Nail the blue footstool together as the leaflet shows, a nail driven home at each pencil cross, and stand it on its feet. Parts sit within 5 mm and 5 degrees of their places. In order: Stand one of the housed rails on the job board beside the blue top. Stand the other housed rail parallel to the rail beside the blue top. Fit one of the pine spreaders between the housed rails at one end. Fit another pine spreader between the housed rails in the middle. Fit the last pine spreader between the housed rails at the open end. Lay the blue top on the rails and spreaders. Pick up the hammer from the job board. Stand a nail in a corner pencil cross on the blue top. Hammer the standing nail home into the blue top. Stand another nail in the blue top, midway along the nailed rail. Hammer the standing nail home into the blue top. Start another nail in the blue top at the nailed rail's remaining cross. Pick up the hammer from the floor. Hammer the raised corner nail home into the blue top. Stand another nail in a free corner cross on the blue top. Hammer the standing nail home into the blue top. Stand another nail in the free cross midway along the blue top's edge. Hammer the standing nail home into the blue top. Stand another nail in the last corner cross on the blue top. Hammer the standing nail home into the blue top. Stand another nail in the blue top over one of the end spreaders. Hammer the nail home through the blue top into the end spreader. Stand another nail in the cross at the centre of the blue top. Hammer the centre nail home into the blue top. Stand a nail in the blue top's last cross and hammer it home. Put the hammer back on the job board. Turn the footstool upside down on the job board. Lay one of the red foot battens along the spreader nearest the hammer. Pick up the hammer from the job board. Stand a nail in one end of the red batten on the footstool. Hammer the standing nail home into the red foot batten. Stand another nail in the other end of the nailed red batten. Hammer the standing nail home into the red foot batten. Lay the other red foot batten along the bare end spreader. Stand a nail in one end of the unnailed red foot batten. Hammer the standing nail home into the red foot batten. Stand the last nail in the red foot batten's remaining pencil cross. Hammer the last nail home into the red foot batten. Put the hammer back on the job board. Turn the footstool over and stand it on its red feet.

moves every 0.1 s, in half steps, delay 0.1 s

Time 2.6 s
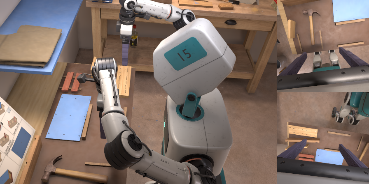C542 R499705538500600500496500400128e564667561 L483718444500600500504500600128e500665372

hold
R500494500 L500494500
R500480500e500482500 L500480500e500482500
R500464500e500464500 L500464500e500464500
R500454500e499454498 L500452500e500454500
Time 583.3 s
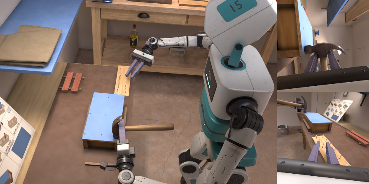C542 R504770580449534421416500554024e611731624 L498744472491486599497401486032e578754389

L508440493509502514500
L495634516474500464500
L485734526455498439500e505500494
L499548504492500488500e503500497
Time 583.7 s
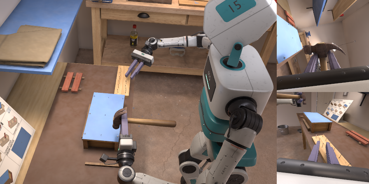C542 R503769580449534421416500554024e611731624 L498748473491489599493401489033e577753389

L511358482526498542500e499502503
L506330479537500545500
L508440491511502513500
L495632516474500464500
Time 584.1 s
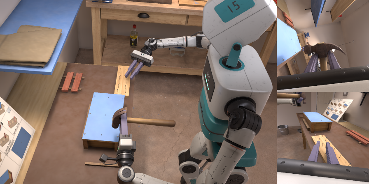C542 R503770580449534421416500554024e611731624 L499728470494475597511404476032e576753389

L486732528453500439500e505496494
L499548504492500488500e503498497
L510358480528498542500e500502500
L506330479537500545500
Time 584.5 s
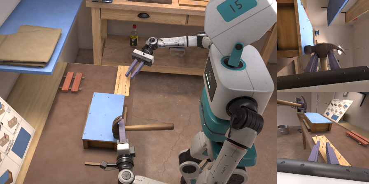C542 R504770580449534421416500554024e611731624 L499745472491487599496401487032e578753389

L506438494509500514500
L495632516474500464500
L487732525455500439500e503498497
L499546503494500489500e504498499
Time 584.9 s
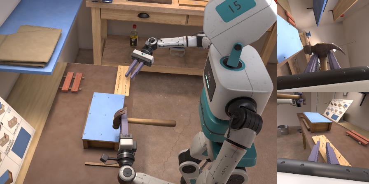C542 R504769580449534421416500554024e611731624 L498748473491490599492401489033e577753389

L510358480526498542500e501500502
L506330479535500544500e492504509
L506438494511500513500e494498500
L495632516474500464500e508498491
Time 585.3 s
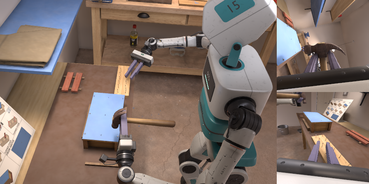C542 R503770580449534421416500554024e611731624 L499728470493475597510404476032e577753389

L487730525453500439500e503496495
L499546503492500488500e502500499
L511358482528498542500e499504503
L506330479537500545500
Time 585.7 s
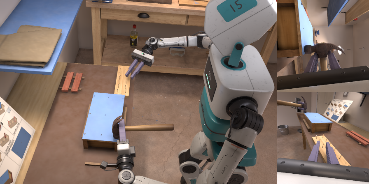C542 R504770580449534421416500554024e611731624 L498745472490487599496401486032e578753389

L508438493509502516500
L495632516474500464500
L485732526455500439500e505496494
L499548504492500488500
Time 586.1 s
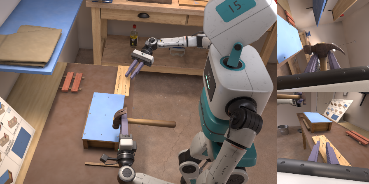C542 R503769580449534421416500554024e611731624 L498748473490490599492401489033e577753389

L510364480521498540500
L508368479510500530500
L509482489466500498500e493446446
L505536494467498488500
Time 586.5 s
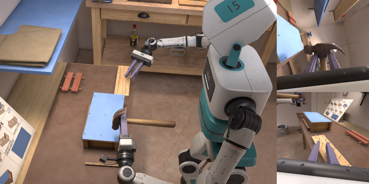C542 R503770580449534421416500554024e611731624 L499733470491489599504401490032e577748383

hold
hold
hold
hold
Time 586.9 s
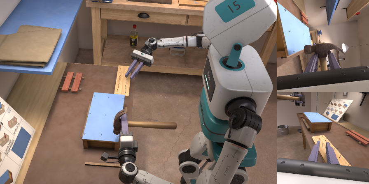C542 R503769580449534421416500554024e611731624 L499737470491500600500400500032e577746381

hold
R493514492500500500492
R488526483
R485526480
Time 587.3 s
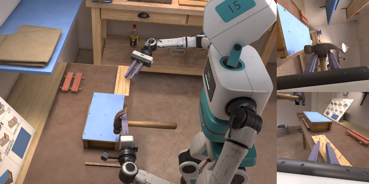C542 R502772578449534421416500554019e609733623 L499737470491500600500400500032e577746381

R488518483
R493508490
hold
hold
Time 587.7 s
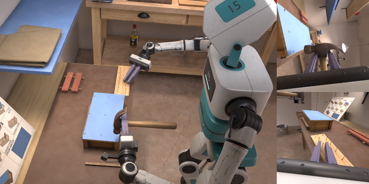C542 R500775575449534421416500554016e608736621 L499737470491500600500400500032e577746381

R502500499500500500484
hold
hold
hold
hold
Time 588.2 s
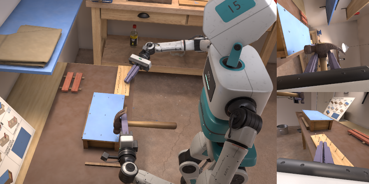C542 R500775575449534421416500554003e608736621 L499737470491500600500400500032e577746381

hold
R500496500 L503494522500502500500
R502490499501502502500 L504488547500504500500
R503474501 L506482572500504500500
R501456497 L508480584500506500500
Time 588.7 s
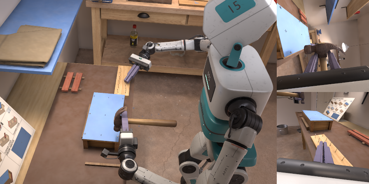C542 R500773575449534421416500555003e609734622 L499736477492500600500400500032e574747384

R497440484 L507480588500506500500
R494430468 L507480588500506500500e461500535
R492430450 L507482573500504500500
R492438435 L504486553500504500500
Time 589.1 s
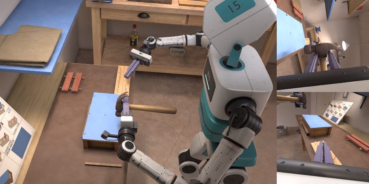C542 R500760570448534422416499555003e609727626 L501732496497500600500400500032e566748392

R490464415 L503492529
R488488401
R485500394
R487500393
